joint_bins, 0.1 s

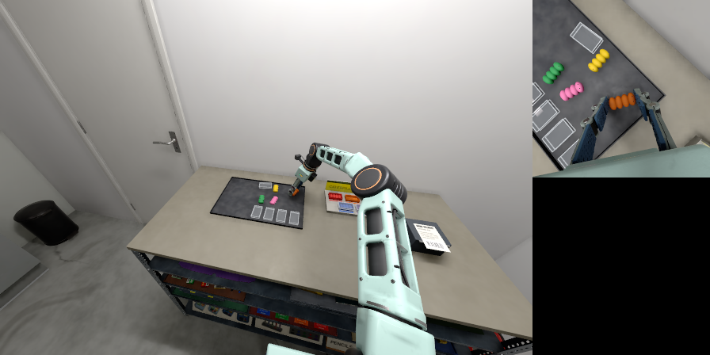R joints 12 70 44 50 -29 57 -44, 749 135 44, 18 29 -94, 86 -51 1, 56. Torso joints 365. Base. Camera 6 151 666, 79 15 -60, 18 -98 0

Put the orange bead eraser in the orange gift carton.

132 124 127 132 131 127 134 98 128 128 128 128
